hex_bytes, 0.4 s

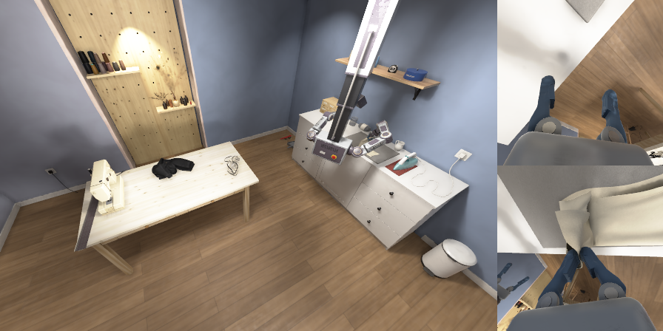R 1284 1155 1691, -17 93 33, 42 37 -83, 2. L 1027 1180 1934, 0 100 0, -61 0 -79, 72. Base. Camera 1303, 0 68 74, 100 0 0

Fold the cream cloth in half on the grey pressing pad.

8037108AA73B7FF801F09800800800800800800019800800800
